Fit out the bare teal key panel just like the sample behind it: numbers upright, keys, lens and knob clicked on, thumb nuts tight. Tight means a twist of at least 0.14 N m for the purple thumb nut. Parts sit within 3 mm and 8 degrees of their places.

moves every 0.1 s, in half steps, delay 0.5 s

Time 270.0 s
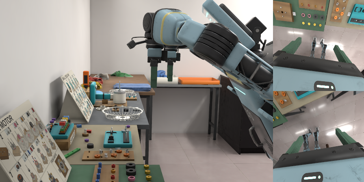C511 R538559634501600500505500600110e585523692 L516552546500600500506500600110e554514481

hold
R501504496500494500500
R502510491500486500500
R502524481500470500500
R505538471500452500500
R508552460500432500500
R511564449500418500500e469522486
R510572445500410500500e466522482
R511572443500406500500
R511572443500408500500
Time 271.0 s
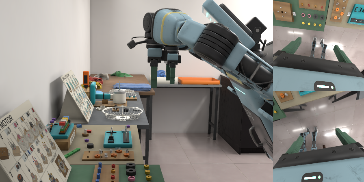C511 R539562631501600500489500599110e583524692 L516552546500600500506500600110e554514481

R510572445500412500500
R509564453498424500500e466528474
R509554464498440500500
R508540476500458502500
R504526487500478500500
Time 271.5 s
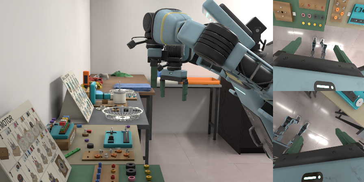C511 R542580617501600501421500561110e574531688 L516552546500600500506500600110e554514481

R501514494500492500500
R500506498500498500500
hold
hold
hold
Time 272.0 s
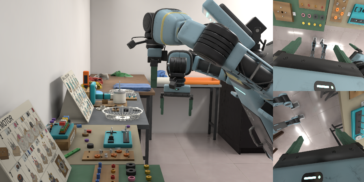C511 R544595607500600500400500509110e566539681 L516552546500600500506500600110e554514481

L500500502
L503502507504498499500
L507504515507498497500
L510506520511498494500e500502498
L512506528515496493500e501502496
L515504536519492492500e499506494
L520504541522490490500e499506494
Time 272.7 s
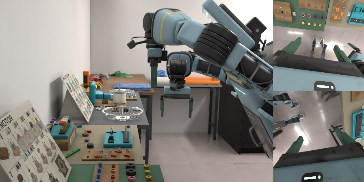C511 R544596606500600500400500507110e565540681 L516552546500600501506499600110e554514481

L523504546526490485500e498508492
L527500554529488482500e497508494
L530496559533484479500e498508492
L532492561534480477500e498510490
L535484563535478473500e496514489
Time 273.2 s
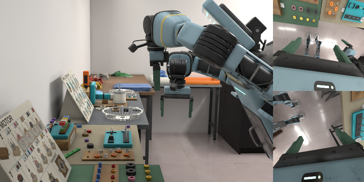C511 R544596606500600500400500507110e565540681 L519553553506599514501486599110e553515481

L533474567536476467500e496512491
L531468567539472462500e496512491
L527460564539468458500e495518487
L520452561538466454500e495518487
L513446559539464448500e496516489
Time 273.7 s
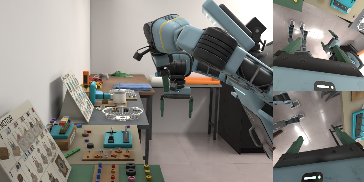C511 R544596606500600500400500507110e565540681 L527552569518588543481460590110e553517479

L504442552538462442500e497516486
L490440545535460436500e497518486
L479440537532458433500e497520486
L467446529531456431500e497520486
L453452519529456427500e497518486
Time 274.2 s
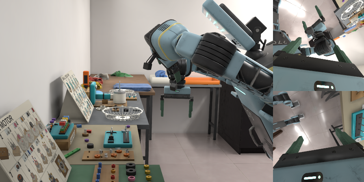C511 R544596606500600500400500507110e565540681 L534541586529557577441448561110e552520477

L443460511526456424500
L436474504526456422500
L432490495523454420500
L428504487519454421500
L429520481517456421500
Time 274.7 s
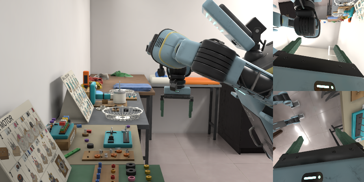C511 R544596606500600500400500507110e565540681 L528526596516515598403485518110e551525474

L434540476515456420500e497520493
L441558469511458420500e497522493
L450574463507458421500e496526491
L463586458503458422500e497524493
L477594456500458425500e498518492
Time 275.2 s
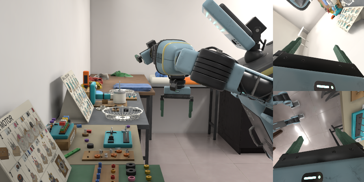C511 R544596606500600500400500507110e565540681 L510523595476496597419556482110e550530471

L491602453496458425500e499514494
L507604452495460430500e499516494
L522604447491462432500e499518494
L534602445487464435500e499518494
L544594443484466440500e499516496
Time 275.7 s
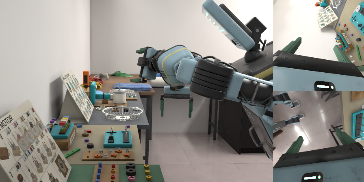C511 R544596606500600500400500507110e565540681 L497541586444519581489595470110e549536468

L554588443481468445500e500512498
L560578444478470449500e499512496
L562566443478474451500e498512498
L565558445477476456500e499512496
L565546445476478462500e500510498
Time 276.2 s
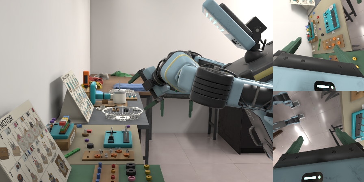C511 R544596606500600500400500507110e565539681 L502569572445561557558577473110e549541466

L561538447477482466500e500512498
L556530453478484470500e500508498
L552524455479486474500e500508498
L547516460481490477500e500506500
L540512466482492481500e500506498
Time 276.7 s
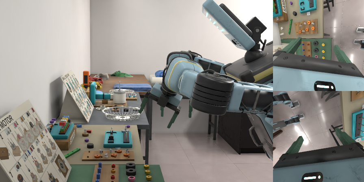C511 R544596606500600500400500507110e565540681 L519588557469590530591538482110e549545465

L533508471485494485500e500506498
L528506476487494486500e500504498
L521506480490496490500e500508498
L514502487493498493500
L507500495
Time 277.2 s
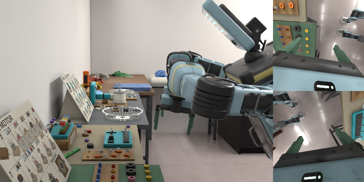C511 R544596606500600500400500507110e565540681 L534595544490599510599511490110e549548464

L502500498
hold
hold
hold
B501499500
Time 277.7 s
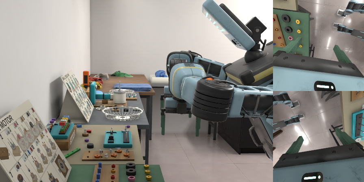C511 R544596606500600500400500507110e565540681 L540596539500600500600500493110e549549463

B503496501
B507491502
B511487504
B514483505
B517479506
B520476506
B523473507
B525470508
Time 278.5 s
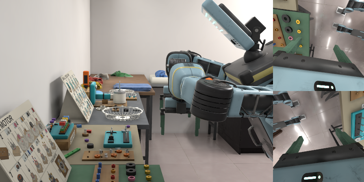C511 R543596607500600501400500507110e563540682 L539596540500600500600500493110e548549465

B528467509
B529465509
B530464510
B531463510
B532462510
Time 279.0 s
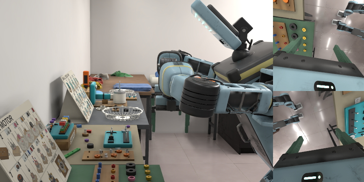C511 R533596618500600500400500504110e552540693 L530596550500600500600500496110e542549475

B532462510
B532463511
B531463510
B529464510
B528466509
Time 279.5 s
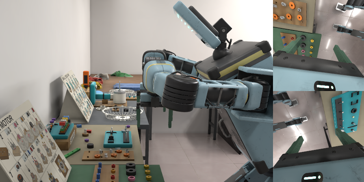C511 R517596633500600500400500501110e533540709 L516596566500600500600500499110e530549491

B527469509
B524471508
B522474507
B519477506
B516481505
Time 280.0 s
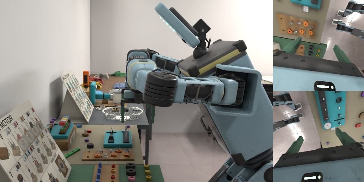C511 R498596650500600500400500497110e511540726 L500596582500600500600500503110e517549508

B512485504
B509489503
B506493502
hold
hold
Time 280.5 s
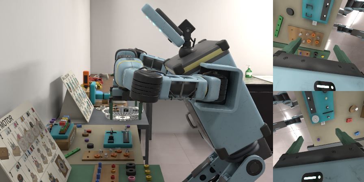C511 R484596661500600500400500494110e495540738 L488596594500600500600500506110e507549520

hold
hold
hold
hold
hold
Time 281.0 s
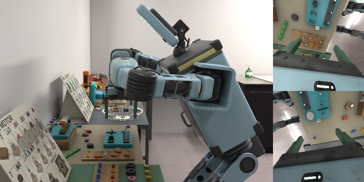C511 R479596665500600500400500493110e489540742 L484596598500600500600500507110e503549524

hold
R488500499500500500460 L490500497502494500460
R474500497500500500460 L476500491502486500460
R450502495500500500460 L453500484504472502460
R426508494500500500460 L433500478508458502460
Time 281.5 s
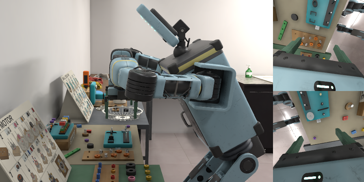C511 R479596665500600500400500493110e489540742 L484596598500600500600500507110e504549524

R403520491500502500460 L412502471510446503460
R389532490500502500474e476518459 L398502465510436505461e502504498
R381548488e473524451 L390500464510432507500e500500500
R383558490e473532445 L386502462510432507500e494504506
R397560491e475534445 L386514460509432510500e489506515
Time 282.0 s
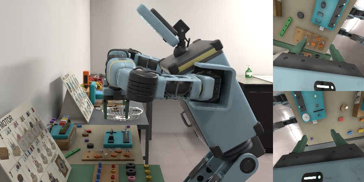C511 R471596664500600500400500493073e488540740 L477596596499600503598500522072e504550523

R413548493 L386524460507432512500
R438534493 L386542460507432514500
R462520496 L388556460505430514500
R482506497 L388564460503432514500
L390566460501434514500e465526558
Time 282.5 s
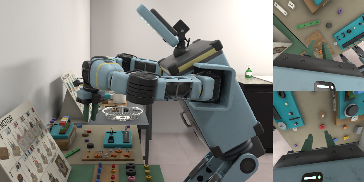C511 R442608661501600500400501494040e482547729 L448597586491599510568499573025e504552523

R500500500 L404558463499442514500
L420544470499452512500
L445528481498466508500
L465516490498478506500
L484506497
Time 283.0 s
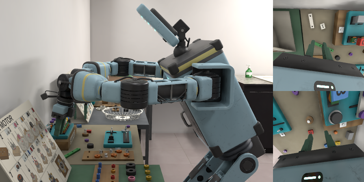C511 R430614660500600500400500494040e479552720 L418610574476597503511500599025e498558532

L494502500500498502500
hold
L500500500
L500502500
L496506496500504500500
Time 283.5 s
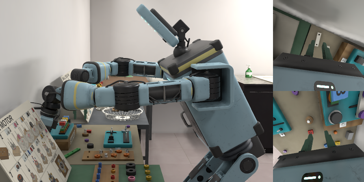C511 R430614660500600500400500494040e479552720 L402619567470595493477500597025e491562546

L490514497500508500500
L492528496
L496540500
L500546500
L500544500
L500532500
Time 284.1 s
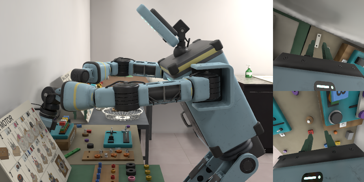C511 R430614660500600500400500494040e479552720 L401620567469595493478500598025e491563547

L500518500500500500475
L500506500
L500502500
hold
hold
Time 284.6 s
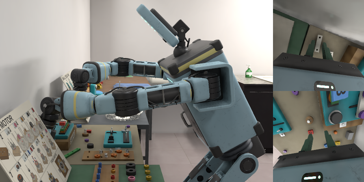C511 R430614660500600500400500494040e479552720 L401631567469595494480500598025e491568549

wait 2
L509490510500508500500
L517474523500520500500e508480470
L532448542500536500500
L549430561500552500500
L566430581500568500500
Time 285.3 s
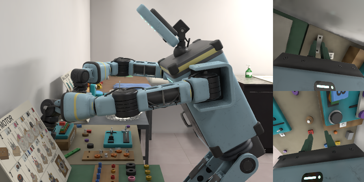C511 R430614660500600500400500494040e479552720 L400632567469595494480500598015e491570550

L577444592500578498500
L581464598502582498500e511486477
L583484600502584498500e505494490
L585496600500584498500e500504502
L587500599500584498500e495510512
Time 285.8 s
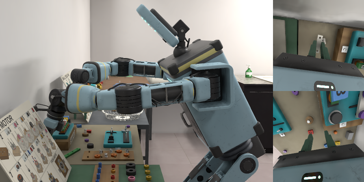C511 R430614660500600500400500494040e479552720 L409620578468595503512501599015e493564541

L585500598502584498500e489506521
L585500596502582498500
L585500596500570500500
L585498594500552500500
L583502592500528500500
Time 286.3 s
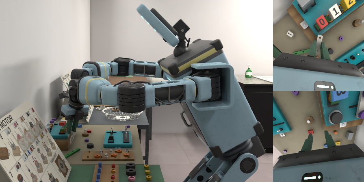C511 R430614660500600500400500494040e479552720 L431614604480595524577501564015e496562536

L579504590
L570514580e486502545
L558524567e488506545
L541522548e494512530
L526516529e497512518
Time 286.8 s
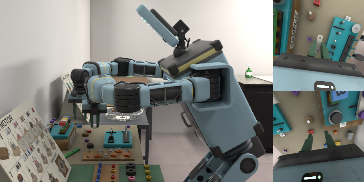C511 R430614660500600500400500494040e479552720 L454614630497595531600500507015e492564544

L511506513e498502508
R500500500
hold
hold
L498502498
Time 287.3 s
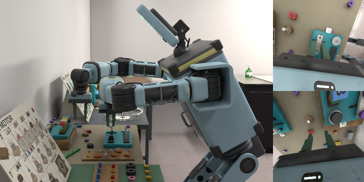C511 R430614660500600500400500494040e479552720 L469618648498595531600500506015e489565556

L498506496
L498510498
L500512500
L500512500
L500512500
L500512498
L500512500
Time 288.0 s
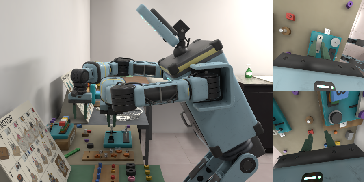C511 R430614660500600500400500494040e479552720 L470619648498595531600500506015e488566557

L500510500
L500510500
L500510500
L500510500
hold
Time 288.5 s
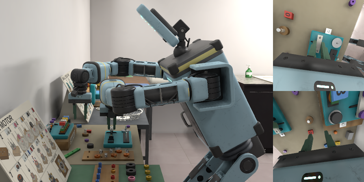C511 R430614660500600500400500494040e479552720 L470622648498595531600500506015e489568557

hold
L500502500500502500510
L500502500500502500509
hold
hold
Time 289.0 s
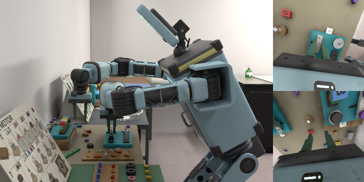C511 R430614660500600500400500494040e479552720 L470625648498595531600500506015e489570557

hold
L500490500
L500476500500500500510
R502500494 L502456494500498500500
R505500482 L505440482498498500500
R514500461 L512448457494498498500e504460468
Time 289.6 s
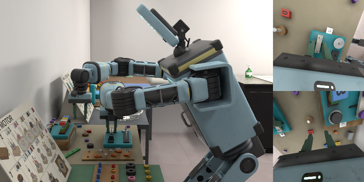C511 R430614660500600500400500494040e479552720 L470626648498595531600500505024e489570557

R521500439 L520468431490496499500
R528500416 L527486404486494499500
R533500400e492494430 L532496384484492499500
R536500390 L535500374484492497500
R536500388 L537502372482492497500e549482407
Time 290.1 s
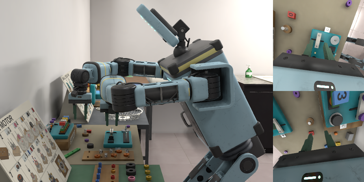C511 R431614657500600500400500494040e478552719 L470615646498595530600501506034e489565555

R536502390 L539502372482492497500e555480413
R536506392 L539502372482492497500
R535514402 L536510382482492497500
R530524416 L530520396484494497500
R519524441e515512443 L522524423488496497500
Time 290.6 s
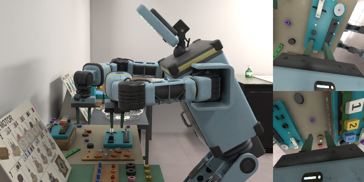C511 R439614633500600500400500494040e476552703 L479613617498598518599500513034e496559535

R512518463e510504461 L515520449492496496500
R505508482 L507512476
R502504494
hold
L500500500
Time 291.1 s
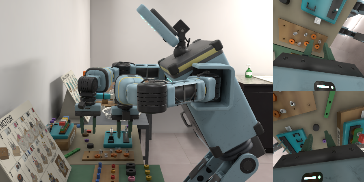C511 R448618607500600500400500494040e479555679 L489615586499600503598500519034e512557514

hold
R502504508
R503512516
R503524518
R501538516
R501544510
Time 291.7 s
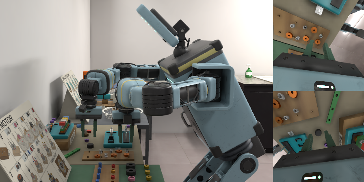C511 R449619603500600500400500494040e481556674 L490617582500600500598500521034e517558510

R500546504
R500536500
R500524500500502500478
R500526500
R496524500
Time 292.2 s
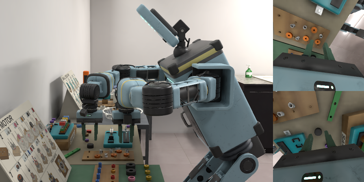C511 R450626607500600500400500494040e480559677 L490617582500600500598500521034e517558510

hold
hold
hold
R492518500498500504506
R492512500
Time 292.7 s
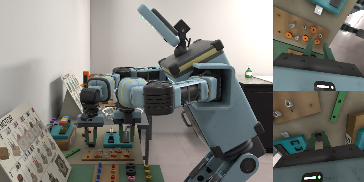C511 R451629607501600500400501495022e480562677 L491617582500600500598500521034e517558510

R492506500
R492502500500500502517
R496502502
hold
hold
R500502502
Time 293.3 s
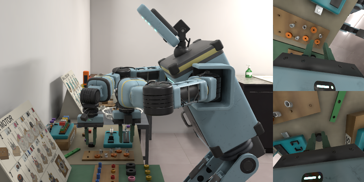C511 R451629607501600500400501495020e480562677 L490617582500600500598500521034e517558510

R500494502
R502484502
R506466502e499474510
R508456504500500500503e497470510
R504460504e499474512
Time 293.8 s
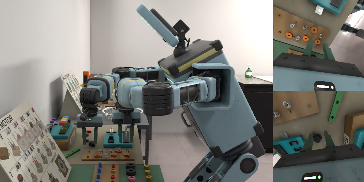C511 R450629607500600500400500495037e480562677 L490617582500600500598500521034e517558510

R504476502
R500486500
hold
hold
hold
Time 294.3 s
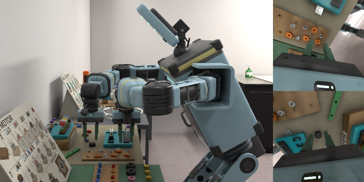C511 R451623608500600500400500495040e479557679 L490617582500600500598500521034e517558510

hold
R501506510
R501516518
R501530518
R501540512
R500544506
R500544502
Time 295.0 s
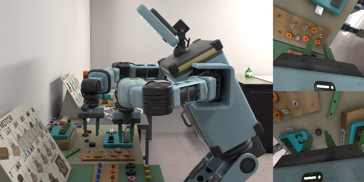C511 R451619608500600500400500495040e479555680 L490617582500600500598500521034e517558510

R500534500
R500520500500500500477
hold
hold
hold
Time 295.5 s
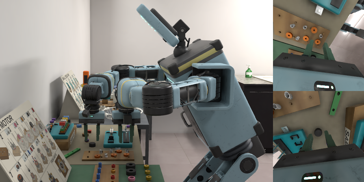C511 R451627611500600500400500495040e478560683 L490617582500600500598500521034e517558510

R509488510e497484516
R519472521
R534448540
R551430559
R566424577e495448594
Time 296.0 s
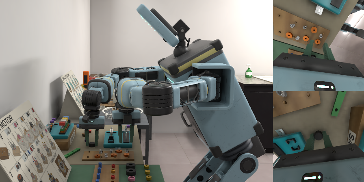C511 R451632611500600500400500495029e479563682 L490617582500600500598500521034e517558510

R577434586e503446602
R581456592
R581478592
R575500586
R566514579
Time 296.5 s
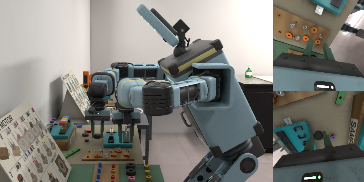C511 R458622620499600500400499495028e477555694 L490618582500600500598500521034e517558510

R553528559
R536538540
R519534521e505512516
R506522508
R500510502
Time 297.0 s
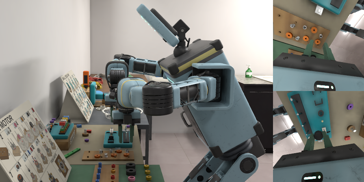C511 R479613643499600500400499495028e479547720 L490617582500600500598500521034e517558510

hold
hold
hold
R502502500
R502506500
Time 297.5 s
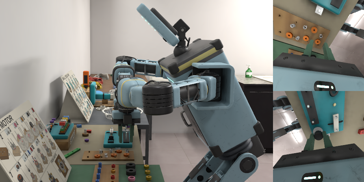C511 R487620653500600500400500495028e482551729 L490617582500600500598500521034e517558510

R502508500
R502510500
R500512500
R500512500
R500510500
R500508500
hold
